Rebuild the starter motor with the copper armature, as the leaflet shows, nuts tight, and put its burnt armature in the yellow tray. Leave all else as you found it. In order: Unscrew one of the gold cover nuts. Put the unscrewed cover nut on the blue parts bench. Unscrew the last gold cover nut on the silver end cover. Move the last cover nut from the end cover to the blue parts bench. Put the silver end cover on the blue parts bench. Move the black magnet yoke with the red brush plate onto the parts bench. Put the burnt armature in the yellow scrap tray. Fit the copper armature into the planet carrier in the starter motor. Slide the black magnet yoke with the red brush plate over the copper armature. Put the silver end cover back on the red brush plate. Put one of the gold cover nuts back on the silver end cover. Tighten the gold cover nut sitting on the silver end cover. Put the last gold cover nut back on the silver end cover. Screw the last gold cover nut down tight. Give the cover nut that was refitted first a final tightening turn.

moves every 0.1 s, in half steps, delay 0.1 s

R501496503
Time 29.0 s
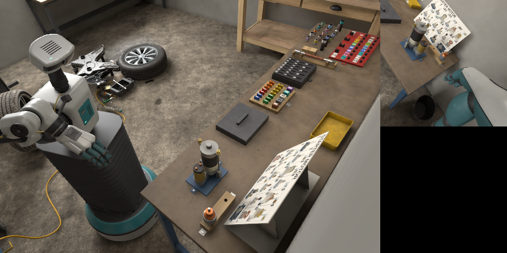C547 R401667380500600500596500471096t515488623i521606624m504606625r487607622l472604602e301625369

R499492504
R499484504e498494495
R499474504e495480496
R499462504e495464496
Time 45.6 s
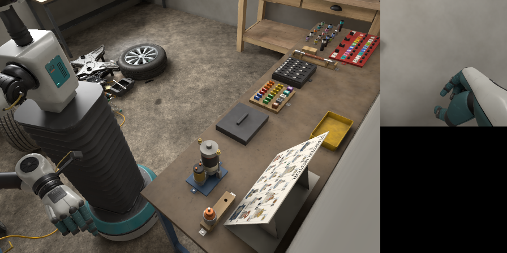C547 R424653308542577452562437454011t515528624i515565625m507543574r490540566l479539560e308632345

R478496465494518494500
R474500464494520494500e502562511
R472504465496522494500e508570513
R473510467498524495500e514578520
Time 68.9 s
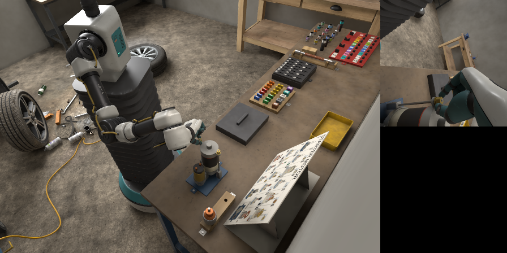C547 R492692410539591511502487599005t515533624i517560626m507545563r490543556l478542550e410674414

R504496506512604534500t500499500
R502496505518606527500
R502496505521606520500i500502500m500500502r500499501l500499501
R502496505519604513500t500499500i499502499r500499502l501497503
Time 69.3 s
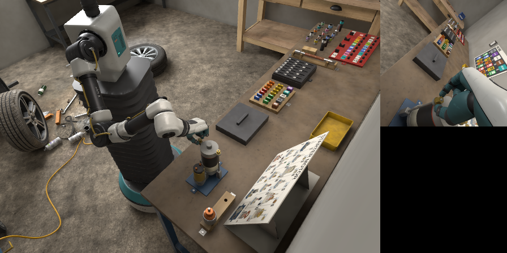C547 R492692410519598498572488568008t515531624i516562626m507545563r490543556l478542551e400679415

R501496504516604508500t500499500m500499507r500498506l500499504
R501496504514604503500m500499504r500499504l501498504
R501498504508596501500m500498505r500499506l501499505
R501498504504590499500m500498504r500499505
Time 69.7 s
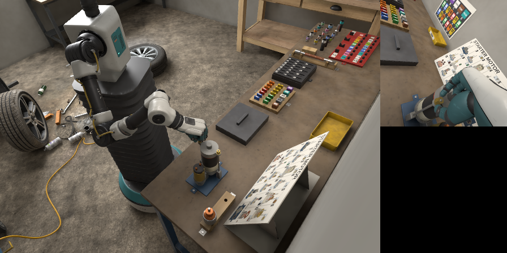C547 R492692411513599498599487499009t515530624i516564625m507544568r490541561l478539555e396688424

R501498504504588501500r500499503l501500503
R499498504504588499500m500500502r500500502
R499500504504588499500m500501502l500500501
R499500504506596496500r500500501l500500501
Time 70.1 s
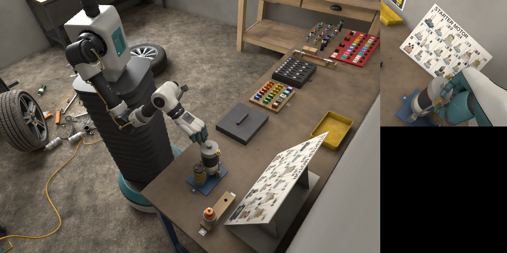C547 R492691410512599494578487439008t515530624i515564625m507542572r490540565l479539559e409698449

R498500506507606492500
R497500508508612484500m499501501
R499500508506612477500
R497500508499612472500
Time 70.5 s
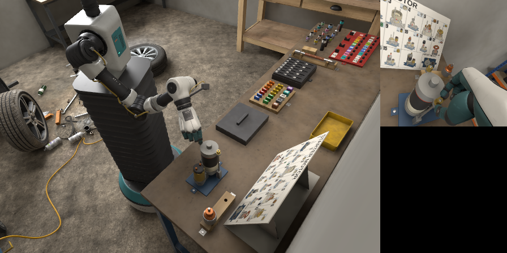C547 R492692411516598490511488401008t515530624i515564625m506543574r490540566l479539560e422696467

R497500509492608468500
R498500512483606464500
R500500513475598468500
R501500511478572478500
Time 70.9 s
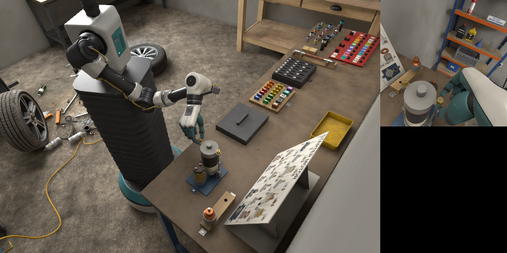C547 R492692411523591465436487424009t515530624i516564625m506543574r490540566l479539560e431690474

R500498506489532488500
hold
hold
hold
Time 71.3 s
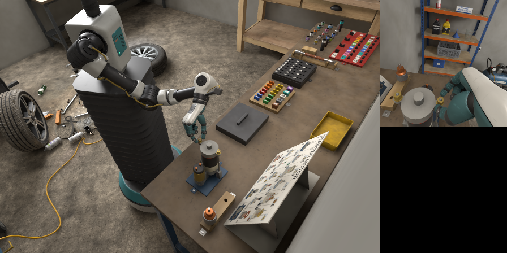C547 R492692412520586454419488442009t515530624i516564625m506543574r490540566l479539560e435687474

Rt500504500i500496500
R499498502
R499496502502498501500i500496500
R497496501501494503500t499503500i500496500
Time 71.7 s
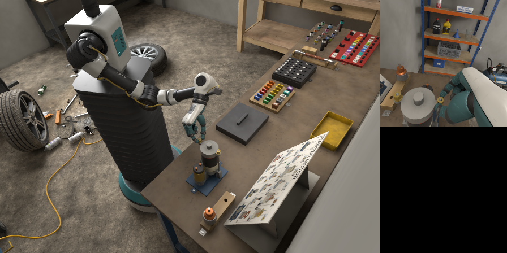C547 R492692411521586454420488442004t515533624i516561625m506543574r490540566l479539560e435687474

R498496499503490503500t499499500i500496500
R498496499506482506500i501495500
R497496497514452515500t501504499i501497499
R498496495521422526500t501511497i501493497m500500498r500500498l500501498
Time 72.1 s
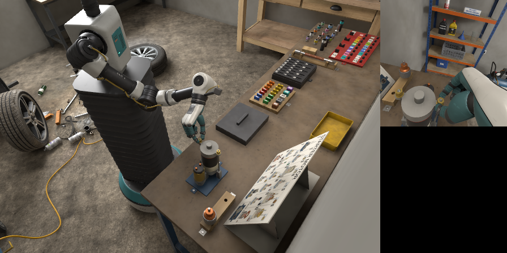C547 R492692411522589460428488432004t515532624i516558626m506543574r490540566l479539560e434688474

R499494496518402534500t501515496i502487495m500500497r500500497l501500497
R501492496511394536500i502487495r500500497l501501497
R501494498503390533500m500500497r500500497l501501497
R501494498498386529500i502487495m500500497r500500497
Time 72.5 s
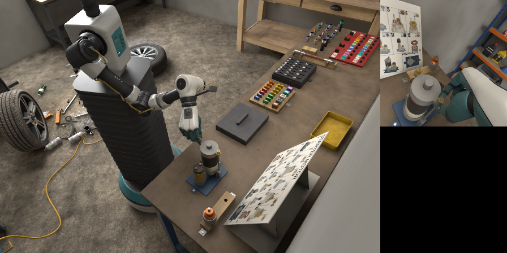C547 R492692411516598489505488401001t516534624i516558625m506544571r490540562l479540556e424695469

R500494500492390523500m500500497r500500497l500500498
R499494502490392516500m500500497r500500497l500500498
R499494502490398509500
R497494501494408504500m500500497r500501497l500501498
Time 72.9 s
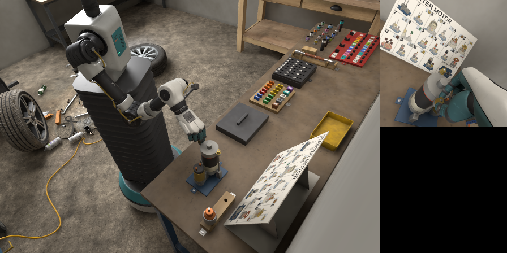C547 R492692410510599493569488428001t516534624i516557625m506544568r490540559l479540554e416698459

R497496501497412501500
R497496501497412501500t500514495m500500497l500501498
R497494501496412501500
R497496501494408500500m500501498r500501499
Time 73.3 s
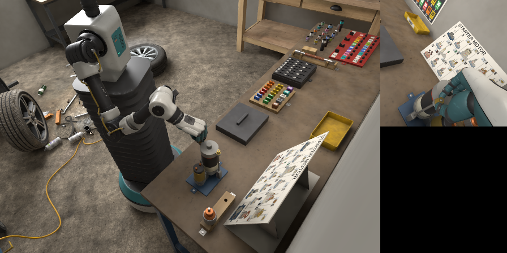C547 R492692411512599497598488485001t516535624i516558625m506544565r490541557l478541551e402694435

R497496501491402497500
R497494501487398495500
R497496501484396490500
R496496501484398484500
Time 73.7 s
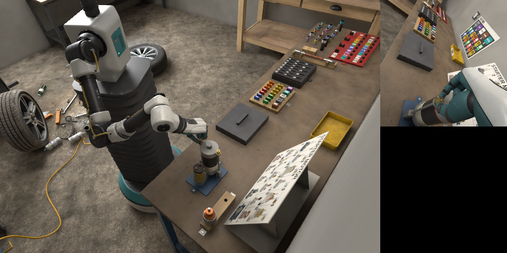C547 R492692411517599498577488563001t515535624i516558625m506545563r490542556l478541551e398681416

R494496500483396475500
R494496500486396468500
R492498497490396461500
R493498495496398456500
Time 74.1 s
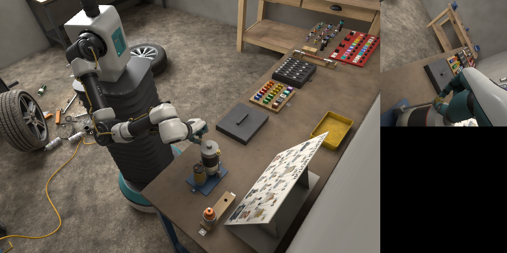C547 R492692411535594506519487597001t515535624i516558625m506545563r490542556l478541551e405676414

R495496496500428468500
R497496501501468485500
hold
hold
